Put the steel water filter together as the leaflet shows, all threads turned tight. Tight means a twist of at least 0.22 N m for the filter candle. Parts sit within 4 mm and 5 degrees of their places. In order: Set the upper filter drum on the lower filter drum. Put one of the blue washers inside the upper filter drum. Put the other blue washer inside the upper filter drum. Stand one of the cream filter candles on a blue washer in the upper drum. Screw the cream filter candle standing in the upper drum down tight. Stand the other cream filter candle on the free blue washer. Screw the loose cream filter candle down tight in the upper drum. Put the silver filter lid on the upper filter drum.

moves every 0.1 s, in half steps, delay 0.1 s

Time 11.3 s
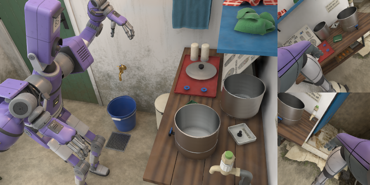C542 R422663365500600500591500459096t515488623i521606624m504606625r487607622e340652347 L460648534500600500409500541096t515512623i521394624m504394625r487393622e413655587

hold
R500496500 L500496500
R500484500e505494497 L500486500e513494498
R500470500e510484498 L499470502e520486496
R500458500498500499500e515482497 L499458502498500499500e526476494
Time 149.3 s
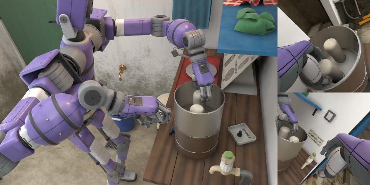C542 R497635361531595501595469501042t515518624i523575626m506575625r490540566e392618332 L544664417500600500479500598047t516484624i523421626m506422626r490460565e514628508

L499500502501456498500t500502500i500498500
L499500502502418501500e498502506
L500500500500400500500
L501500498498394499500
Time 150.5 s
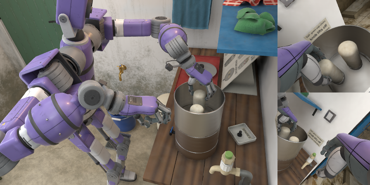C542 R497635362531595501595469502042t515518624i523575626m506575625r490540566e392618332 L544664417500600501418499558044t516482624i523422625m506423625r490460563e514628503

L500500500500606500500t500495500i500503500m500503500r500500501
L500500500499598502500t499500500i500501500m500501500
L500500500499564502500t500501500i500499500m500499500
L498500499499520502500t500501500i500499500m500499500
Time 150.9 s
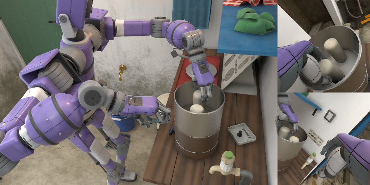C542 R497635361531595501595469501042t515518624i523575626m506575625r490540566e392618332 L544664417500600500477500597047t515484625i524421625m506422625r490460563e513630508

L499500502500468500500t500501500i500498500m500498500
L499500502500424500500t500501500
L500498500500402500500e503482500
L501498498498396499500
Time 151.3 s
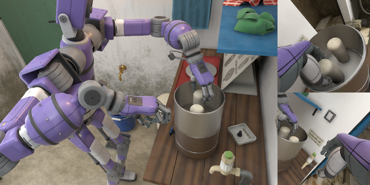C542 R497635361531595501595469502042t515518624i523575626m506575625r490540566e392618332 L544664417500600501448499585051t515485625i524419625m506420625r490460563e513629509

L500500497498394499500
L500500497498398499500t500498500i500502500m501502500r500500503
L500498500501430498500i500501500m501501500e502490449
L500500500t500488499i500505500m500505499r500500501
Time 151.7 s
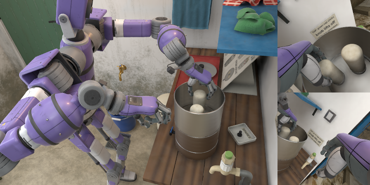C542 R497635361531595501595469502042t515518624i523575626m506575625r490540566e392618332 L544664417500600499404500527050t515485625i524420625m506421625r490460565e514627500

L500500500502530501500t501477496i499510499m500510498r500500497
L500500500502578501500t502472493i499512498m499512497
L502500501500600500500t501483496i499507499m500507498r500500497
L502500501499608502500t501488498i499505500m500505499r500500498
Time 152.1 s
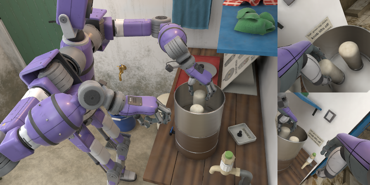C542 R497635361531595501595469502042t515518624i523575626m506575625r490540566e392618332 L544664417500600501416500555044t515481624i524422625m506422625r490460563e514627503

L500500500499606502500t500495500i500502500m500502500r500500499
L500500500499600502500t499501500i500501500m501500500r500500502
L500500500499572502500i501500500r500500502e499500492
L498500499499534502500i500501500
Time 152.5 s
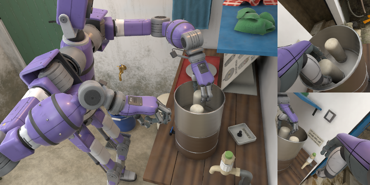C542 R497635361531595501595469502042t515518624i523575626m506575625r490540566e392618332 L544664417500600500475500597047t515483625i524420625m506421625r490460563e513629509

Lt500499500m500501500
L500500500500500500500
L500500500t500501500i500499500m499499500
Li500497500m500498500
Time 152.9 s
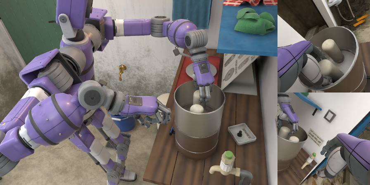C542 R497635361531595501595469502042t515518624i523575626m506575625r490540566e392618332 L544664417500600500483500598048t515484625i524421625m506421625r490460563e513629508

L500500500500498500500t500501500
L500500500500470500500i500499500
L500502500500430500500t500502500i500501500m500501500e498510509
L500500500500406500500m500501500r500500501
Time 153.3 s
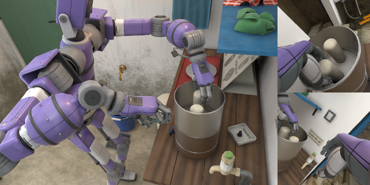C542 R497635361531595501595469502042t515518624i523575626m506575625r490540566e392618332 L544664417500600500467499595051t515485625i524418625m506419625r490460563e513628508

L500500500500396500500r500500502
L501496498500394497500i500501500
L500500497500394497500t500499500r500500502
L498498499500420497500i500501500m500501500e503486444
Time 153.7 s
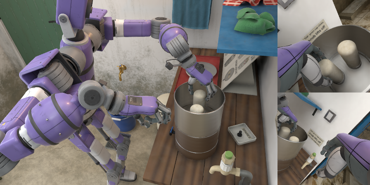C542 R497635361531595501595469502042t515518624i523575626m506575625r490540566e392618332 L544664417500600500411500546052t515486625i524419626m506420625r490460565e513629504

L500500500501464498500t500489499i500505500m500505499r500500499
L502500501502518501500t500497500i500503500m500503500r501500500
L502502501502568501500t500492499i500504499m500503499r500500499
L499502502502598501500t501484497i499507499m500507498r500500497
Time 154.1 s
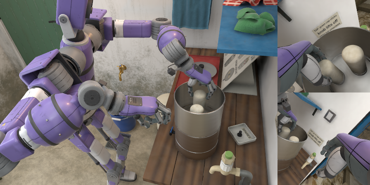C542 R497635361531595501595469502042t515518624i523575626m506575625r490540566e392618332 L544664417500600500406500535047t515484625i524422626m506422625r490460565e514627499

L499500502500606500500t501481496i499508499m500508498e497502553
L500500500499604502500t500492499i500504500m500504500r500500499
L500500500499604502500t500502500i500501500m500500501r500500503
L500500500499580502500t500503500i500500501r500500503
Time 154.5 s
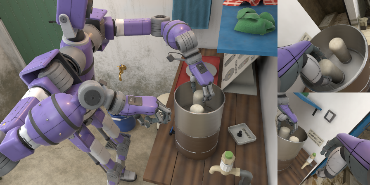C542 R497635361531595501595469502042t515518624i523575626m506575625r490540566e392618332 L544664417500600501457499590046t516482624i524421625m506422625r490460563e513628509

L500500500499540502500t500503500i500499500m500499500
L500500500500488500500t500502500
L499500502501438498500m500499499
L499500502501408498500
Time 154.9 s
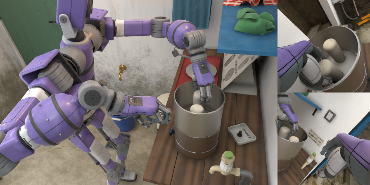C542 R497635361531595501595469502042t515518624i523575626m506575625r490540566e392618332 L544664417500600501470499595050t516485624i524420626m506420625r490460566e513630508

L500500500498400499500t500501500
L501498498498394499500m500501500
L501498498498394499500e504486440
L501498498498414499500t499496500i500504500m500504501
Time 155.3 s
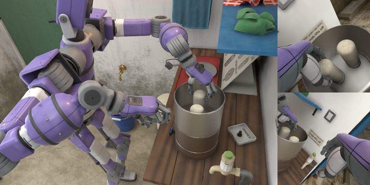C542 R497635361531595501595469502042t515518624i523575626m506575625r490540566e392618332 L544664417500600500413500549052t516486624i524420625m506420625r490460566e514628505

L498500499500454500500t500491500i499504500m500503500
L498500499502508501500t500499500i500501500m500501500
L500500500502560501500t501496499i500503499m500503499
L499502502500594500500t501487498i499508499m500508498r500500498e499502562
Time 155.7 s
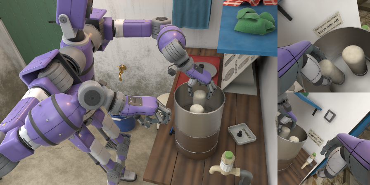C542 R497635361531595501595469502042t515518624i523575626m506575625r490540566e392618332 L544664416500600500405500532048t516484624i524422625m506422625r490460566e514626498

L499500502500606500500t500478496i499511499m500511498r500500497
L499500502499604502500t500489499i499506500m500506499r500500499
L500500500499606502500t500501500i500501500m500501500r500500502
L500500500499586502500t500502500i500501500m500501500
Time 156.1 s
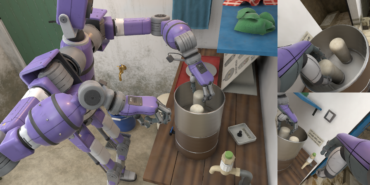C542 R497635361531595501595469502042t515518624i523575626m506575625r490540566e392618332 L544664417500600501453499588045t516482624i524422626m506422625r490460564e513627509

L500500500499548502500t500502500i500499500m500499500
L500500500500498500500t500502500i500499500m500498500
L499500502500448500500i500499500e498506509
L499500502500414500500
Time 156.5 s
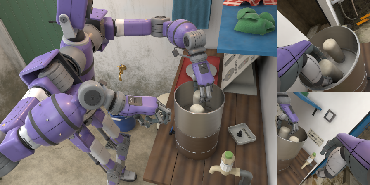C542 R497635361531595501595469502042t515518624i523575626m506575625r490540566e392618332 L544664417500600501473499596050t516485624i524421626m506421625r490460566e513629508

L500500500500398500500
L501498498498394499500
L500500497498394499500
L498498499498406499500t499497500i500504500m501504500e502490436
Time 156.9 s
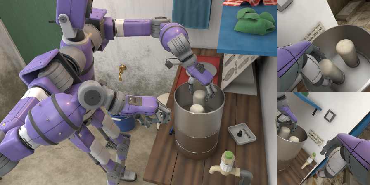C542 R497635361531595501595469502042t515518624i523575626m506575625r490540566e392618332 L544664417500600500415500553051t516486624i524420626m506420625r490460566e513629506

L500498500501446498500t499494500i500503500m501503500
L502500501501496498500t500483498i499508499m500507499r500500498
L500502500502550501500t502480496i499509498m500508497r500500497
L502502501502588501500i499510498m500509497r500500497e499500560
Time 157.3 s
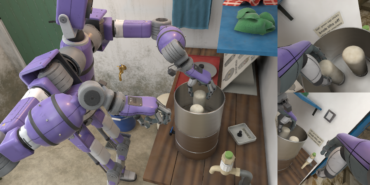C542 R497635361531595501595469502042t515518624i523575626m506575625r490540566e392618332 L544664417500600500404500529045t515483624i524422626m506423625r490460565e514627498

L502502501500606500500t501484497i499509499m500507498r500500497
L500500500499606502500t500490499i499506500m500505500r500500499
L500500500499604502500t499498500i500501500m500501500r500500501
L500500500499592502500t499501500i500500499m500499500r500500502
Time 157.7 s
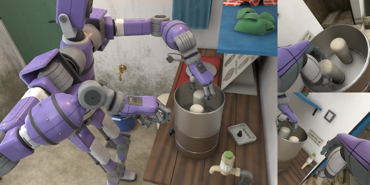C542 R497635361531595501595469502042t515518624i523575626m506575625r490540566e392618332 L544664417500600501451499587045t516482624i524422625m506422625r490460562e513628508

L500500500499554502500t499501500i500499500
L498500499500510500500t500502500i500499500m500498500
L500500500500458500500i500499500
L499500502500418500500t500501500
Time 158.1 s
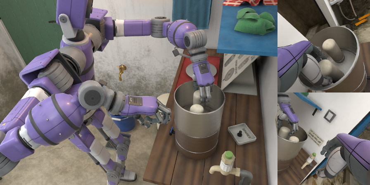C542 R497635361531595501595469502042t515518624i523575626m506575625r490540566e392618332 L544664417500600501475499597050t516485625i524420625m506420625r490460564e513629507

L499500502498400499500t500501500m500501500
L500500500500394497500m500501500
L501498498498396499500i500501500e506484447
L500498497498400499500t499497500i500500501m500503500r500500503
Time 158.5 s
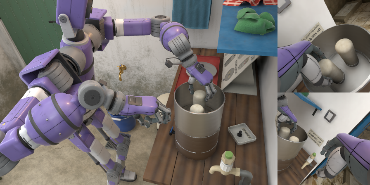C542 R497635361531595501595469502042t515518624i523575626m506575625r490540566e392618332 L544664417500600501417500556051t516486625i524419625m506420625r490460564e514628506

L501498498500436500500t499495500i500502501m500502500r500500502
L500498500500482500500t500485498i499508500m500506499r500500499
L500500500502540501500t502474494i499513498m500511497r500500497
L500502500502584501500t502473494i499512498m500512497r500500497
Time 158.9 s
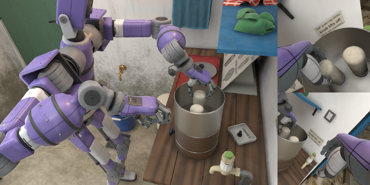C542 R497635361531595501595469502042t515518624i523575626m506575625r490540566e392618332 L544664417500600500404500526045t515483625i524422626m506422625r490460564e514626498

L500500500500602500500t501480496i499509499m500508498r500500497e498502561
L500500500500604500500t501487498i499506499m500505499
L500500500499604502500t500496500i500502500m500502500r500500501
L500500500499598502500t500501500i501500500m501500500
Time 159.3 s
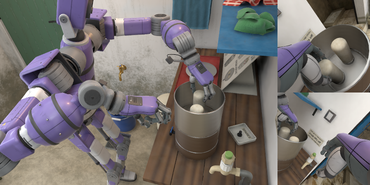C542 R497635361531595501595469502042t515518624i523575626m506575625r490540566e392618332 L544664417501600501447499585045t515482624i524422626m506422625r490460561e514627509

L500500500499562502500i500499500m500499500
L498500499500526500500i499500500m500500499
Li500501500m500501500
Li500501500m500501500
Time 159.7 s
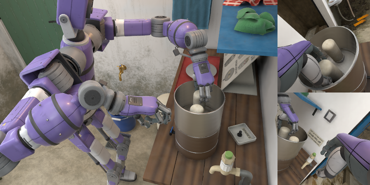C542 R497635361531595501595469502042t515518624i523575626m506575625r490540566e392618332 L544664417500600500483500598048t515484625i524420626m506421625r490459563e513629508

Lt500501500i500498500m500499500
Lt500502500m500498500
L500500500500494500500
L500502500500462500500t500502500
L500502500500424500500i500501500m500501500r500500502e498508509
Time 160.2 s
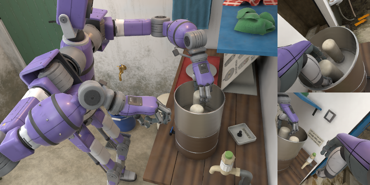C542 R497635361531595501595469502042t515518624i523575626m506575625r490540566e392618332 L544664417500600500477500597052t515486625i524419626m506419625r490459563e513629508

L500498500500402500500
L500498500498396499500r500500502
L501498498500394497500
L501500498500398500500t500498500i500502500m500501500r500500501e502488436
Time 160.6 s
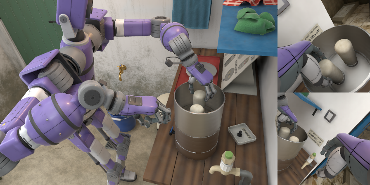C542 R497635361531595501595469502042t515518624i523575626m506575625r490540566e392618332 L544664417500600500419500559052t515487625i524420626m506420625r490460565e513629507

L500500500500430500500i500501500
L500498500501474498500t500492499i500504499m500503499r500500499
L499502502501528498500t500497500i500503500m500503500r500500501e500496521
L500502500502576501500t501494500i500503500r500501500
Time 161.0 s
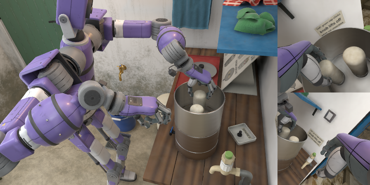C542 R497635361531595501595469502042t515518624i523575626m506575625r490540566e392618332 L544664416500600500403500525047t515484624i524422625m506422625r490460565e514627497

L500500503502602501500t501487498i499507499m500505499r500500498
L500502503500608500500t500484497i499508498m500507498
L500502500499604502500t500495499i500503499m500503499r500499500
L500500500499602502500t499502500i500500501m500500501r500500502
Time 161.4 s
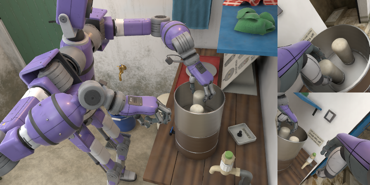C542 R497635361531595501595469502042t515518624i523575626m506575625r490540566e392618332 L544664417500600501443499582045t516482624i524422625m506422625r490460564e513628508

L500500500497574500500t500502500i500499500m500499500
Lt500503500i500499500m500499500
L500500500500476500500i500498500m500498500
L500500500502430501500e501504508
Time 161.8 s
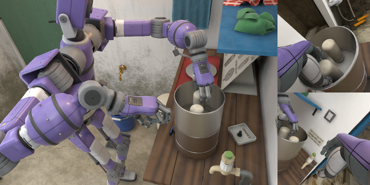C542 R497635361531595501595469502042t515518624i523575626m506575625r490540566e392618332 L544664417500600500480500598050t516485624i524420625m505421625r490460566e513630508

L500498500500404500500t500501500
L500500500498396499500
L501496498500396497500t499501500
L500500497500394500500t499499500i500501500m501500500
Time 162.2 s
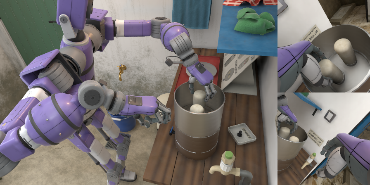C542 R497635361531595501595469502042t515518624i523575626m506575625r490540566e392618332 L544664417500600500422500562052t516486624i524419626m505419625r490460566e513630507

L500498497500420500500t499499500m501501500e501484443
L500500500501464498500t500494500i500503500m500503500
L500500503501518498500t500498500m500503500
L499502502502568501500t500496500
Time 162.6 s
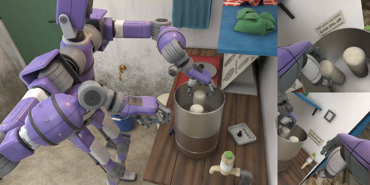C542 R497635361531595501595469502042t515518624i523575626m506575625r490540566e392618332 L544664416500600500403500523048t515484624i524421626m506421625r490460566e514628497

L499502502502598501500t500489498i499505499m500504499r500500498
L500500500499606502500t501482497i499509499m500508498r500500497e497502553
L500500500499604502500t500487498i499507499m500506498r500500497
L500500500499606502500t500492499i500505499m500504499r500500497
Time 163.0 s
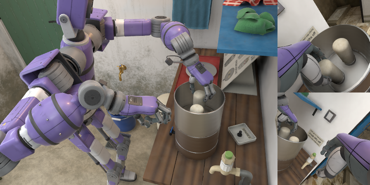C542 R497635361531595501595469502042t515518624i523575626m506575625r490540566e392618332 L544664417500600501440499580045t515482624i524421625m506422625r490460563e514629507

L500498500497580500500t500496500i500502500m500502500r500500499
L500498500497538500500t501500500i500501500m500501500r500500502
L498498499500486500500t500501500i500499500m500499500
L498500499501438498500t500501500i500498500m500498500
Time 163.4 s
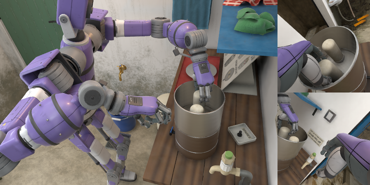C542 R497635361531595501595469502042t515518624i523575626m506575625r490540566e392618332 L544664417500600500480500598047t515483624i524421625m506421625r490460563e513630508

L500500500501410498500t500501500
L500500500500398500500
R505502507500498497500t500505500i500494500m500495500 L500500500498394499500t500502500
R514508520501492496500 L501498498498392499500i500501500m500501500e503488442
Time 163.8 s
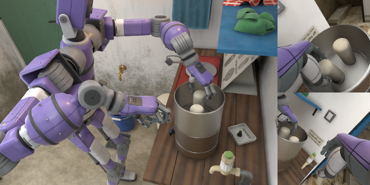C542 R497635362531595501595469502041t515518624i523574626m506575625r490540566e392618332 L544664417500600501424499566050t515484624i524419625m506419625r490460564e514628507

R529516540502486491500m500495500 L501498498498412499500t500498500i500505500m501504500r500500502
R544524559503478487500t500501500m500499500 L501500498501454498500t501495500i500502500m501502500
R554530575504474483500t500507499i500496499m500497499r500500498 L500502500503506500500t500499500i500501500
R555532584504474480500t500499500i500499500m499500500r500500499 L500500503502558501500t501496500i500502500m500502500
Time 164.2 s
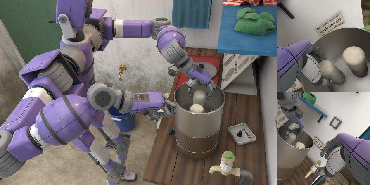C542 R504639372538592507591461513031t515523624i523569626m506570625r490540566e397617331 L544664416500600500403500523048t515484624i524421625m507421625r490460566e514627497

R551536585504476480500t500506499i500497499m500497499r500500499 L500502503499592502500t501489498i499507499m499506498r500500498e499504562
R548542586504478480500t500499500i500502500m500500501r500500501 L500502503499606502500t501481497i499510499m499510498r500500497
R538544575504484483500 L500500500500608500500t500490498i500505499m500505499r500500499
R526546559502488489500t500498501 L500500500500606500500t499501500i501500500m501500500r500500502
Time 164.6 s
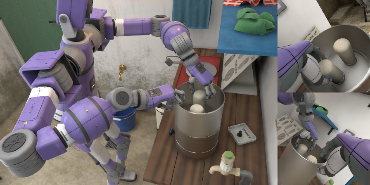C542 R516647390549586517581448526026t515526624i523567625m506568625r490540566e411617330 L544664417500600501437499578045t516482624i524422625m506422625r490460564e514627507

R516542537500492497500e541510504 L500500500499588502500t499502500m501499500
R510536516497498510500 L498500499499546502500t500503500i500499500m500499500
R505532504493500518500 L498500499500498500500t500503500i499498500m500498500
R502526501493500518500 L499502502500448500500e499508510
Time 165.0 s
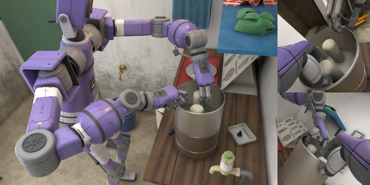C542 R519656397546587518581450530029t515525625i523569625m506569626r490540566e421619330 L544664417500600500481500598050t515485624i524421625m506421625r490460566e513629507

R500518500494500513500t500505500i500497500m500495500 L500500503500412500500i500499500
Rt500506500i500496500m500494500 L500498500498400499500
Rt500506500i500496500m500494500 L500496497500396497500
Rt500505500i500496500m500494500 L500500497498392499500i500501500
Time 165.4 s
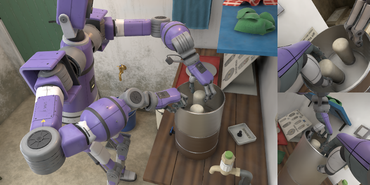C542 R519659397540591515585458532020t515530625i523565625m506564626r490540566e424618331 L544664417500600500426500568053t515486624i524419625m506419625r490460566e513629508

Rt500505500i500496500m500494500 L501498498498408499500t500496500i500504500m500504500
Rt500505500i500496500m500494500 L500500500501448498500i500502500m500501500
R502500501t500505500i500496500m500494500 L500500500503494500500t499500500
Rt500505500i500496500m500494500 L500500500502550501500t500498500i499501500m500501500
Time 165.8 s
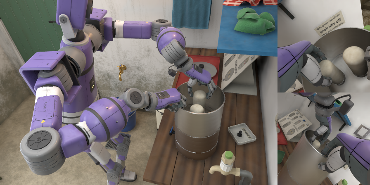C542 R519659397540591515585458532008t515536625i523561625m506557626r490540566e424618331 L544664417500600500403500522049t515484624i524421625m506421625r490460566e514629497

Rt500505500i500495500m500495499 L500502500500588503500t501490499i499505499m500505499r500500499
Rt500500499i500495500m500499499 L500502503500604500500t501482497i499509499m500509498r500500497
Rt500500499i500495500 L500502503500608500500i500509499
Ri500495500 L500500500499604502500t499489498i500507499m500506499r500500497
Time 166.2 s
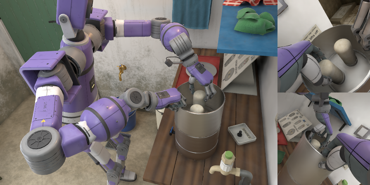C542 R519659397540591515585458532002t515537625i524555625m506554626r490540566e424618331 L544664417500600501434499575045t516482624i524422625m506422625r490459564e513630506

Rt501508498i500499499m500496498 L500500500499594502500t499494500i500505500m500504500r500500497
Rt501516495i499496497m499492496r500500497 L500500500497556500500t499496500i499503500m500503500
Rt502522492i498493496m499490495 Lt499498500m500502500r500500497
Rm499490495r500500497 Li500502500m500501500r500499498
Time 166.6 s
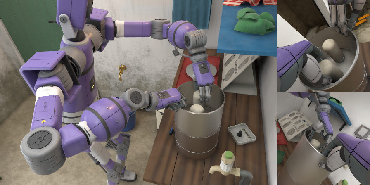C542 R519659397539591515585458532000t515539624i524553625m506553625r490540564e425618331 L544664417501600500482500598047t515483625i524422625m506422625r490459561e513631507

Ri498492497r500500497 Lt500499500i500501500r500499500
Rr500500497 Lr500500502
Rr500500497 Lt500499500m500501500r500500503
Lt499500500
